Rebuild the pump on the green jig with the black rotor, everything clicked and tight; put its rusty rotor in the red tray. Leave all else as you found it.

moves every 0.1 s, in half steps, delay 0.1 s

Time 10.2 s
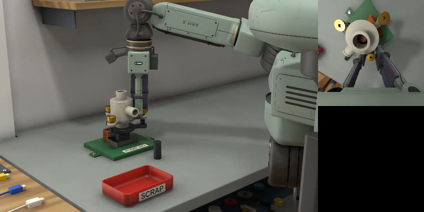C516 R485587550498600500500500600025e571549530

R538498489
R493500485499500503500
R450500491499500522500
R436500499500500526500
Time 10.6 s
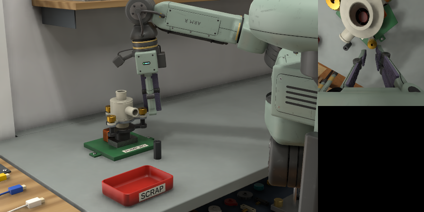C516 R493587549509600500500500600025e573547529

R460500508499498517500
R503500512500500500500
R548500510499500479500
R558498499500500474500
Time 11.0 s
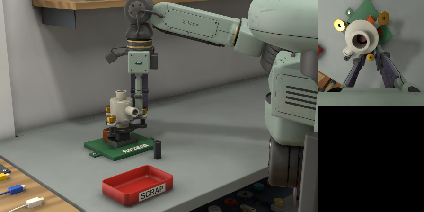C516 R485587550498600500500500600025e571549530

R539498490501500483500
R495500484501500502500
R452502490499500522500
R438502498498498527500
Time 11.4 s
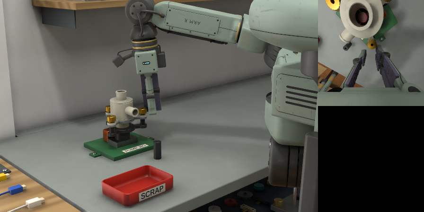C516 R493587549509600501500499600025e573547529

R459500506499498517500
R503498512501500497500
R547498511501500478500
R557498500500500474500
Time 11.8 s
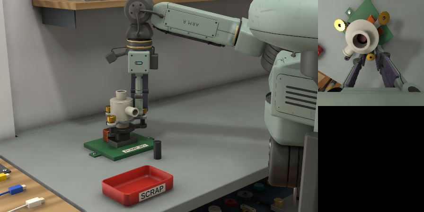C516 R486587550500600500500500600025e571548529

R540498492
R493500485499500503500
R450502488499500522500
R440502497500498526500
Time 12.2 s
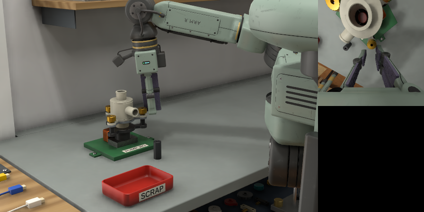C516 R492586549508600500500500600025e573547529

R460500508499498517500
R503500512499500498500
R548500510501500478500
R558498499500500474500
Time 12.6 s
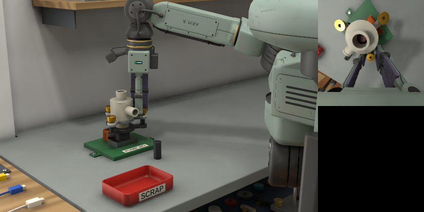C516 R485587550498600500500500600025e571549530

R539498490501500483500
R493500485501500502500
R452502490500500523500
R438502498499500529500
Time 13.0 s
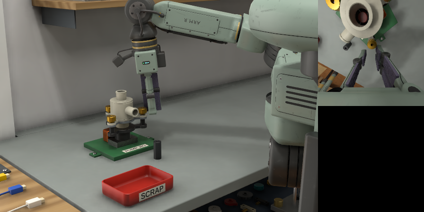C516 R491587549507600501501499600025e573548529

R460500508
R503498512499498498500
R548498510501500478500
R559498501500500474500
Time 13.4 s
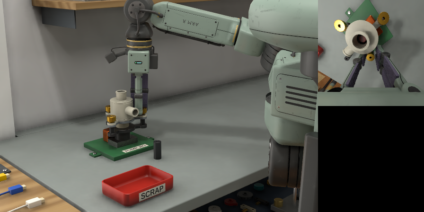C516 R486587550500600500499500600025e572548529

R539498490501500483500
R495500484499500503500
R450502488499500522500
R439502500500500526500
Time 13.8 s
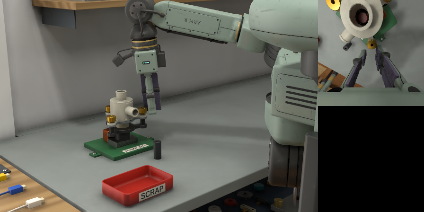C516 R492586549508600501500499600025e573547529

R459500506499498517500
R503498512499498498500
R548498510501500478500
R558498499500500474500
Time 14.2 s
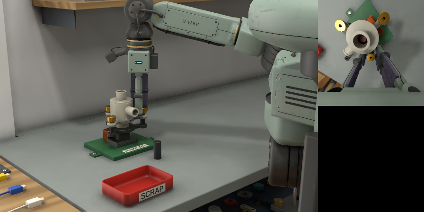C516 R485586550498600500500500600025e571549530

R539498490501500483500
R500500488500500500500
R463502497501500516500
R454502502498500520500
